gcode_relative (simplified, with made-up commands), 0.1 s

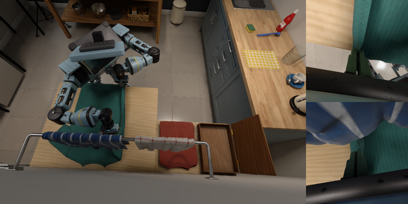R 608 -412 131, 45 -38 -81, -75 -66 -10, 3. L 314 -31 65, 0 0 -100, -80 -60 1, 4. Base. Camera 899 -390 1131, -24 34 -91, 77 63 4

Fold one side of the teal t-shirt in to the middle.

T1 G91 G1 X0.0 Y0.0 Z0.0 A0.0 B0.0 C0.0 S0.0
T2 G91 G1 X0.0 Y0.0 Z0.0 A0.0 B0.0 C0.0 S0.0
